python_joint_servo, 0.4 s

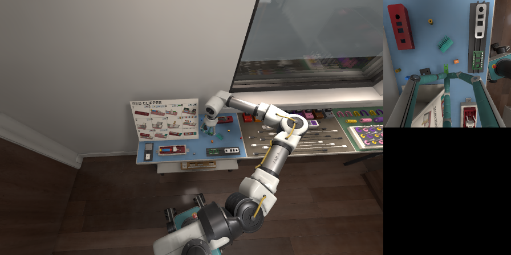R joints 115 64 -120 99 -83 78 84, 508 -323 81, 0 0 -100, -62 78 0, 0, tips 0 -8 199, 5 3 200, -5 3 200. Torso joints 305. Base. Head -22 60. Camera 100 -35 1010, 46 -19 -87, -38 -92 0
arm.servo_j([2.015, 1.109, -2.097, 1.734, -1.444, 1.359, 1.471])
arm.gripper.move(0.000)
arm.move_thumb(0.000, -0.008, 0.199)
arm.move_index(0.005, 0.003, 0.200)
arm.move_middle(-0.005, 0.003, 0.200)
torso.move(0.305)
base.move(0.000, 0.000, 0.000)
head.move(-0.392, 1.049)

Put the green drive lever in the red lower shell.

arm.servo_j([1.991, 1.043, -2.064, 1.813, -1.451, 1.350, 0.718])
arm.move_thumb(0.000, -0.002, 0.197)
arm.move_index(0.000, -0.001, 0.198)
arm.move_middle(0.001, -0.002, 0.197)
